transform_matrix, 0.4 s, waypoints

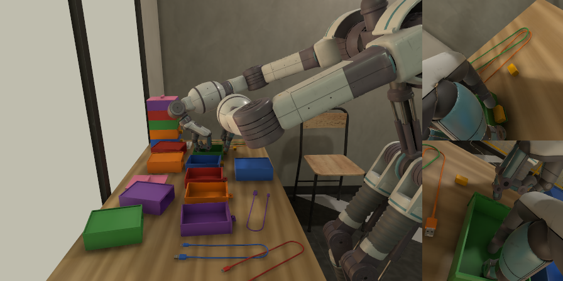R 677 -358 24, -1 -1 -100, -97 24 1, 4, tips 21 41 154, 24 75 155, 9 54 93. L 559 -342 56, 16 -1 -99, -8 100 -2, 18, tips 22 -31 153, 23 -85 155, 8 -54 92. Base. Camera 591 970 509, 3 -95 -31, -100 -2 -3
right matrix: -0.244 -0.970 -0.014 0.677 -0.970 0.245 -0.010 -0.358 0.013 0.011 -1.000 0.024; gripper: 0.004; thumb: 0.021 0.041 0.154; index: 0.024 0.075 0.155; middle: 0.009 0.054 0.093
left matrix: -0.983 -0.080 0.163 0.559 -0.082 0.997 -0.009 -0.342 -0.162 -0.022 -0.987 0.056; gripper: 0.018; thumb: 0.022 -0.031 0.153; index: 0.023 -0.085 0.155; middle: 0.008 -0.054 0.092
base: 0.000 0.000 0.000

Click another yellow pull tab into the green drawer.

right matrix: -0.244 -0.970 -0.016 0.677 -0.970 0.244 -0.009 -0.358 0.012 0.013 -1.000 0.021; gripper: 0.006; thumb: 0.021 0.039 0.154; index: 0.023 0.076 0.155; middle: 0.009 0.055 0.093
left matrix: -0.978 -0.068 0.196 0.561 -0.067 0.998 0.012 -0.327 -0.196 -0.002 -0.981 0.052; index: 0.022 -0.085 0.155; middle: 0.008 -0.054 0.093
